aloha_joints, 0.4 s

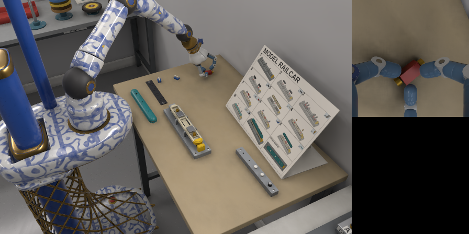R joints -36 52 -23 87 8 20 88, 665 169 15, 45 -8 -89, 29 -93 23, 28, tips 0 -22 133, 19 11 133, -19 11 133. Torso joints 581. Base. Camera -10 -1011 950, 29 68 -67, 91 -42 -3
[-0.635, 0.910, -0.401, 1.526, 0.139, 0.350, 1.537, 0.19, 0.000, -0.022, 0.133, 0.019, 0.011, 0.133, -0.019, 0.011, 0.133, 0.581, 0.000, 0.000, 0.000]

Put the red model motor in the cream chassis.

[-0.547, 0.905, -0.342, 1.390, 0.168, 0.585, 1.614, 0.25, 0.000, -0.026, 0.133, 0.022, 0.012, 0.133, -0.023, 0.013, 0.133, 0.581, 0.000, 0.000, 0.000]
